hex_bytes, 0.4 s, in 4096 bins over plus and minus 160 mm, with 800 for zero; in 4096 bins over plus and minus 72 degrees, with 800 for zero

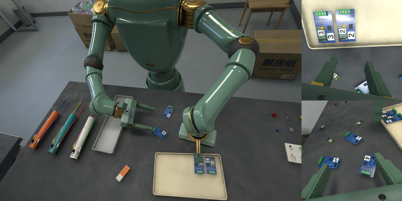R -102 594 332, 87 48 -9, -11 1 -99, 82. L 70 610 212, 3 100 1, -93 2 36, 50. Camera 664, -14 80 58, 99 17 0

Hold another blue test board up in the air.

80080080080080080040F4D8A8C87B7FF809B298C2
